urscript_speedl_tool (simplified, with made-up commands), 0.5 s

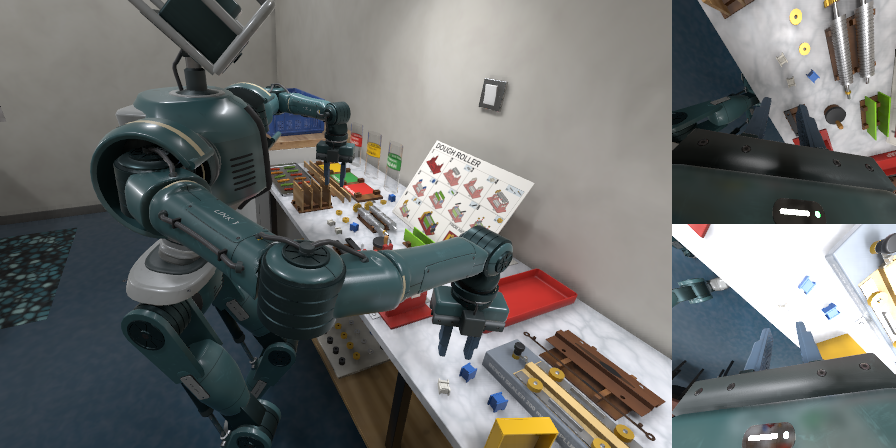R 232 487 453, 0 100 1, 99 0 -12, 33. L 14 420 1054, 1 100 0, 98 -1 -21, 36. Base. Camera 597, 2 48 88, 100 -4 0

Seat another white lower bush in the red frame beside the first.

right: speedl(in_tool([-0.003, 0.001, 0.119, 0.00, 0.00, 0.03]), a=5)
right: rq_move(178)
left: speedl(in_tool([0.000, 0.000, 0.000, 0.00, 0.00, 0.00]), a=5)
left: rq_move(171)
set_base([0.000, 0.000, 0.000])
